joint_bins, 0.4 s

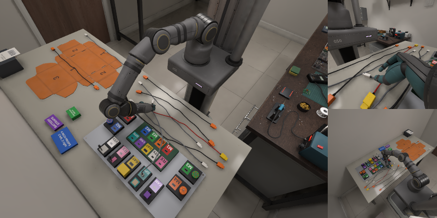R joints 14 77 23 52 -2 108 -99, 413 7 40, -64 -30 -71, -47 88 5, 6, tips 13 26 105, 13 53 106, 5 37 62. Torso joints 577. Base. Camera 747 357 696, -45 -36 -82, -67 74 5

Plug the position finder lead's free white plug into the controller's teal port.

135 125 128 137 134 120 133 19 128 128 128 128 128 128 128 128 128 128 128 128 128
